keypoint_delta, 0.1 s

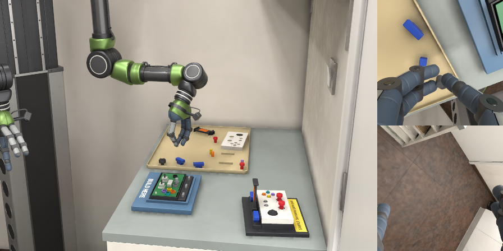R -492 530 1269, 37 82 -45, 52 -58 -63, 126, tips 0 -75 146, 12 74 147, -12 74 147. L -34 594 1583, -5 100 6, -67 2 -74, 3, tips 0 10 146, 12 -10 146, -12 -10 147. Base. Camera 1534, 0 32 95, 100 0 0

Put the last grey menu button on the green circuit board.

R500500500i500500500m500500500 L506497414489498515488500502t500496498i500500500m500508497 B500500500
